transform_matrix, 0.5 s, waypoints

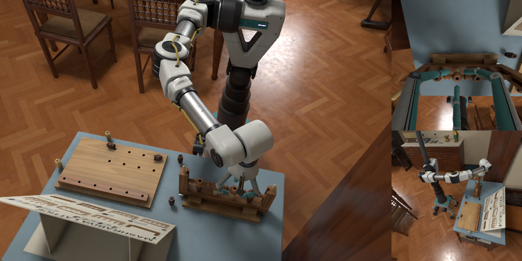R 664 25 913, -9 0 -100, -52 -86 5, 45, tips 0 -27 200, 23 14 200, -29 17 200. Base. Camera 1143 -52 1758, -63 -8 -77, -18 98 5
matrix: 0.852 -0.516 -0.091 0.664 -0.518 -0.855 -0.004 0.025 -0.076 0.050 -0.996 0.913; gripper: 0.045; thumb: 0.000 -0.027 0.200; index: 0.023 0.014 0.200; middle: -0.029 0.017 0.200
base: 0.000 0.000 0.000

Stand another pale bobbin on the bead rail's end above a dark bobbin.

matrix: 0.854 -0.518 0.041 0.630 -0.518 -0.855 -0.008 -0.048 0.040 -0.014 -0.999 0.967; gripper: 0.033; thumb: 0.000 -0.020 0.199; index: 0.017 0.009 0.199; middle: -0.020 0.012 0.199
